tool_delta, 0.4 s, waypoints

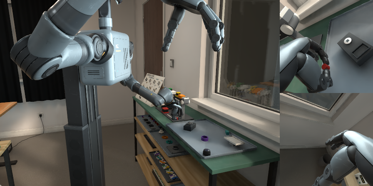R 117 -8 473, 0 100 0, 91 0 -42, 96, tips 17 -13 122, 29 106 123, 6 107 125, -18 107 121. L 238 462 1257, 0 100 0, -70 0 -72, 2, tips 17 -32 107, 25 -57 109, 6 -44 65, -13 -41 58. Base. Camera 515, 0 21 98, 100 2 0

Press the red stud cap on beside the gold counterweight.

R500500499500500499500t500500500i500500500 L497490423500500499498t501496498i500505497m500500500r500499499 B500500500
